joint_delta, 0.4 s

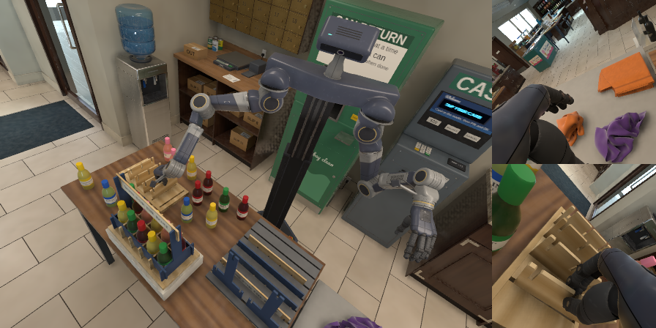R joints 70 70 -120 59 49 -77 118, 355 -593 74, -15 0 -99, -33 -94 5, 0, tips 15 39 124, 24 54 125, 7 54 125, -10 43 56, -22 42 51. L joints 80 31 -37 117 46 -91 -14, 424 409 347, 24 1 -97, -97 -4 -24, 96, tips 15 12 123, 21 -106 124, 4 -106 125, -13 -107 122, -28 -104 102. Torso joints 787. Base. Camera 1028 -67 1013, -72 -14 -67, -33 93 15

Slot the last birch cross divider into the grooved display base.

R519499509504499529494499t501515495i498491496m499493497r500499500l500500500 B500500500
